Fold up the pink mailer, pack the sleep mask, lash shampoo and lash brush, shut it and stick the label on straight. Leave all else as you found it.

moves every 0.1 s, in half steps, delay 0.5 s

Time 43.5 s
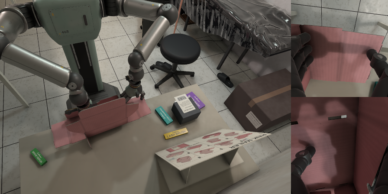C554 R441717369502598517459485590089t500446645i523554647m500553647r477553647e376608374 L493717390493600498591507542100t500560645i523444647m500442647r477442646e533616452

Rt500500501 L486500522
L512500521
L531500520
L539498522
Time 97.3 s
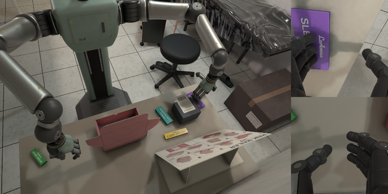C554 R432694309500600500593500538026t500477645i523521647m500521647r477521647e382601361 L604716411498600498583502556083t500551645i523450646m500451646r477450646e574620475

hold
L505506518
L513506537i500500501
L518506548
L519502545r500501500
L513492533i500504500m500503500
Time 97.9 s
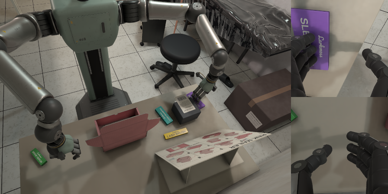C554 R432694309500600500593500538026t500477645i523521647m500521647r477521647e382601361 L604716411499600499583502556083t500551645i523450646m500450647r477450646e574620475

L505480514i500505500m500504500
L498480501
Li500501500
hold
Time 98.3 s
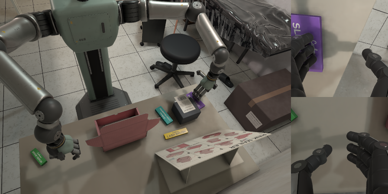C554 R432694309500600500593500538026t500477645i523521647m500521647r477521647e381601361 L607716417499600499583502556088t500551645i523446647m500446647r477449646e575621481

L497498502i500499500
L496496501
L482484491
L465470478e496482483
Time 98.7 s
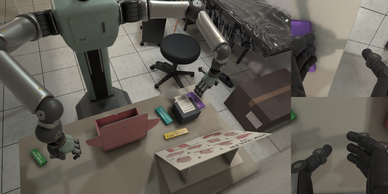C554 R432694309500600500593500538026t500477645i523521647m500521647r477521647e382601361 L608714420500600500583500556084t500551645i523451647m500450647r477449646e575620482

L450470469
L446478467
L466488479
L488494493
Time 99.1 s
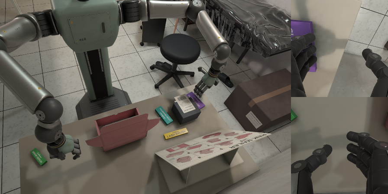C554 R432694309500600500593500538026t500477645i523521647m500521647r477521647e382601361 L607712419500600500583500556084t500551645i523450647m500450647r477449646e575620482

hold
hold
L515510497
L532522493
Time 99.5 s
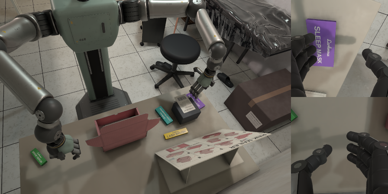C554 R432694309500600500593500538026t500477645i523521647m500521647r477521647e382601361 L597708412500600500583500556084t500551645i523450647m500450647r477449646e574617480

L529528492
L518524495
L506518501
L498516501
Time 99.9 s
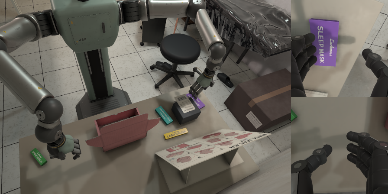C554 R432694309500600500593500538026t500477645i523521647m500521647r477521647e382601361 L599709412500600500583500556084t500551645i523450647m500450647r477449646e574617479

L497514502
L497514502
hold
L499512503
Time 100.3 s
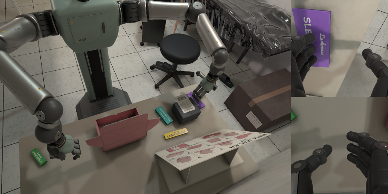C554 R432694309500600500593500538026t500477645i523521647m500521647r477521647e382601361 L604715411500600500583500556084t500551645i523450647m500450647r477449646e574619475

Lm500499500
hold
hold
L499508503
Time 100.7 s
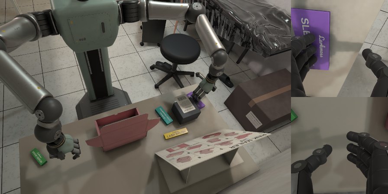C554 R432694309500600500593500538026t500477645i523521647m500521647r477521647e382601361 L603716411499600499583501556083t500551645i523451646m500451646r477450646e574620475

L499504503
hold
L497504502r500501501
L497504502502500496500m500499501
Li500499501
L499504506
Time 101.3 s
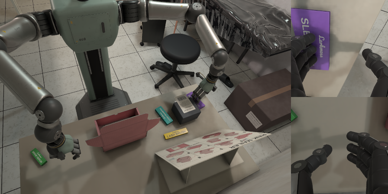C554 R432694309500600500593500538026t500477645i523521647m500521647r477521647e382601361 L604716411498600499583502556083t500551645i523450646m500450646r477450646e574621475

L506506520i500498500
L515506536
L518506548i500501500r500502500
L518504548m500503500
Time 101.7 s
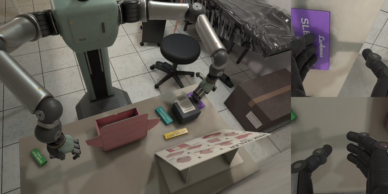C554 R432694309500600500593500538026t500477645i523521647m500521647r477521647e382601361 L604716410499600499583502556084t500551645i523450647m500450647r477450647e574620475

L513492533i500502500m500504500
L505480514i500503500r500503500e498484497
L498480501r500501500e498486489
Li500501500
